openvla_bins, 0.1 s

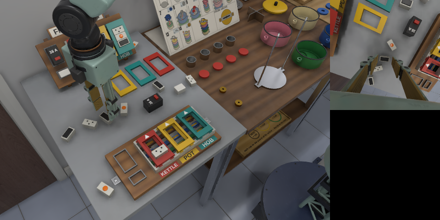R -192 -7 867, 0 61 79, 80 48 -37, 56. Base. Camera 747, 1 -61 -79

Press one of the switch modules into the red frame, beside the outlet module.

128 128 128 128 128 128 81 128 128 128
